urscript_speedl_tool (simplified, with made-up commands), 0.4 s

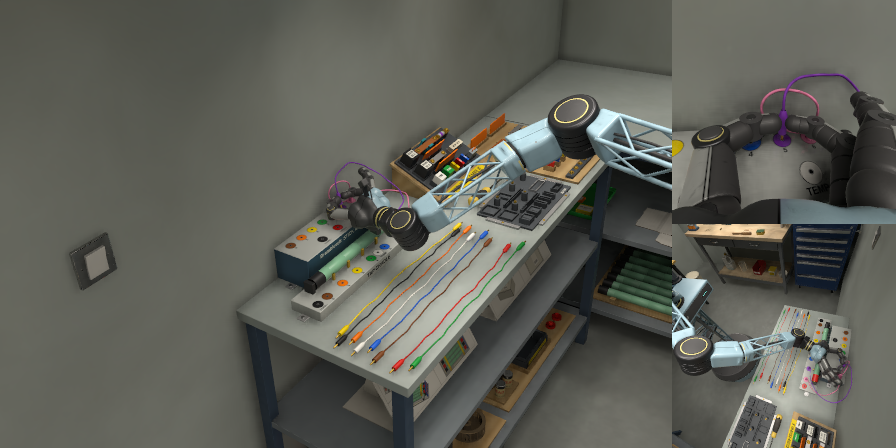R -56 973 1716, -60 8 79, 78 -12 61, 3, tips 0 -15 159, 30 95 176, 0 12 161, -30 94 176. Base. Camera 1099, -4 52 85, 100 7 0

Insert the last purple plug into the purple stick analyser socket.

speedl(in_tool([-0.022, -0.002, 0.002, 0.00, 0.00, 0.00]), a=5)
rq_move(255)
set_thumb([0.000, 0.000, 0.000])
set_index([0.000, 0.000, 0.000])
set_middle([0.000, 0.000, 0.000])
set_ring([0.000, 0.000, 0.000])
set_base([0.000, 0.000, 0.000])
